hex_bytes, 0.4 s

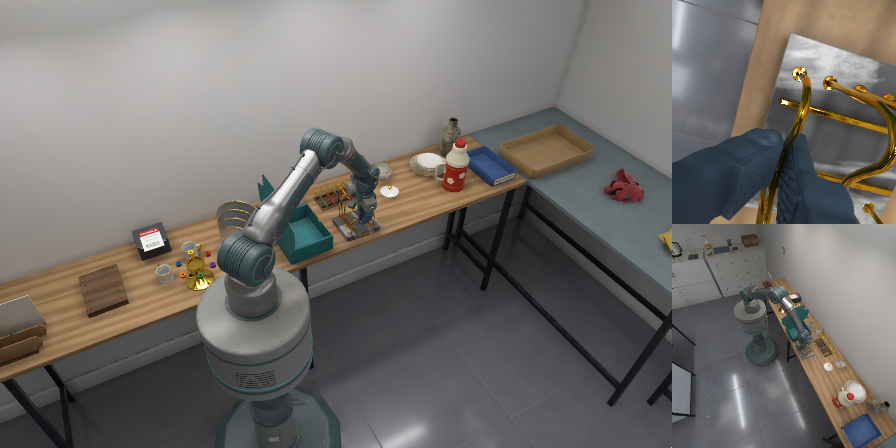R 95 1408 1537, -3 100 4, -45 -5 89, 4. Base. Camera 2283, -1 68 73, 100 1 0

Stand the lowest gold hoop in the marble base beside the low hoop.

8068078137F08027FFD92800800800
